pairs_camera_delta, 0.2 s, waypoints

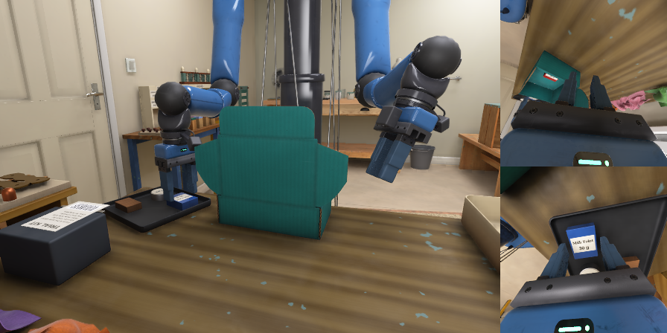R -171 61 749, 2 96 26, -64 22 -74, 60. L 245 11 571, -39 92 12, 19 20 -96, 28. Base. Camera 288, -2 -97 -26

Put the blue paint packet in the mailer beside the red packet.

R: position x=+0 y=+15 z=+4 rotation rx=-0.5 ry=+0.0 rz=-0.1 | L: position x=+0 y=+0 z=+0 rotation rx=+0.0 ry=-0.2 rz=-0.1 | base forward=+0 left=+0 turn_left=-0.1
